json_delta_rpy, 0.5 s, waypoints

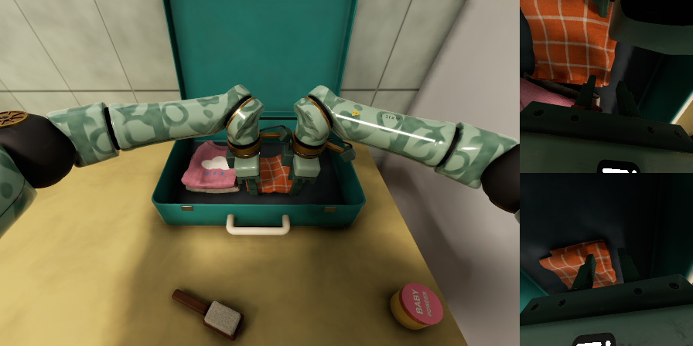R 575 -82 829, 7 10 -99, -100 -1 -7, 38. L 573 15 830, 7 -11 -99, -100 -1 -7, 35. Base. Head 0 46. Camera 198 0 1257, 69 0 -72, 0 -100 0

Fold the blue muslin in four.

{"right": {"position": {"x": -5.2, "y": -8.3, "z": 56.2}, "rotation": {"roll": -1.8, "pitch": 1.7, "yaw": 4.8}}, "left": {"position": {"x": -4.8, "y": 10.3, "z": 57.4}, "rotation": {"roll": 1.4, "pitch": 1.4, "yaw": -4.8}, "grip": 0.35}}
